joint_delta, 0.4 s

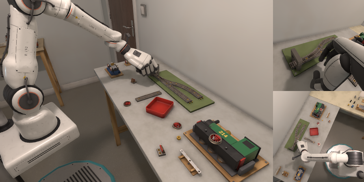R joints -2 17 112 -73 47 115, 683 -93 62, 32 4 -95, 26 -96 5, 21, tips 24 37 155, 24 96 157, 9 62 105, -14 57 94, -30 56 84. Torso joints 456. Base. Camera 6 -746 541, 56 64 -54, 71 -70 -8

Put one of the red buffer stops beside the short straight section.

R380516505514674656499t500499500i501500499m500500500r500500500l500500499
